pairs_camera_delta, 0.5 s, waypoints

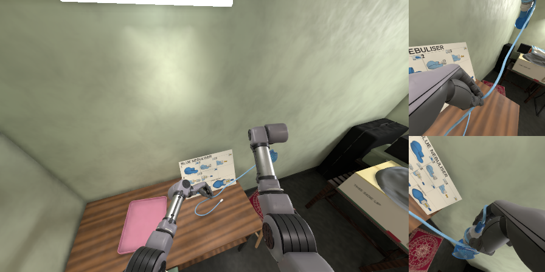R 307 66 714, 47 62 63, -38 -51 78, 27, tips 14 29 124, 23 72 125, 5 71 126, -12 43 56, -28 40 51. L 39 354 805, 68 70 23, -36 59 -72, 0, tips 15 -39 126, 21 -53 126, 5 -51 127, -11 -47 122, -28 -49 110. Base. Head 6 40. Camera 1028, 0 -77 -64

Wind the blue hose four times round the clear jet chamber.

R: position x=+9 y=+22 z=-12 rotation rx=-7.1 ry=+3.1 rz=+0.4 grip=-14 thumb thumb_x=+7 thumb_y=+44 thumb_z=-23 index index_x=-2 index_y=-24 index_z=-8 middle middle_x=+0 middle_y=-25 middle_z=-11 ring ring_x=+0 ring_y=+0 ring_z=+0 little little_x=+0 little_y=+0 little_z=+0 | L: position x=+0 y=+5 z=+6 rotation rx=+3.0 ry=-0.6 rz=+1.5 thumb thumb_x=+2 thumb_y=-21 thumb_z=-8 index index_x=-1 index_y=+10 index_z=-4 middle middle_x=+0 middle_y=+8 middle_z=-4 ring ring_x=+0 ring_y=+0 ring_z=+0 little little_x=+0 little_y=+0 little_z=+0 | base forward=+0 left=+0 turn_left=+0.0 | head pan=-0.1 tilt=+0.0
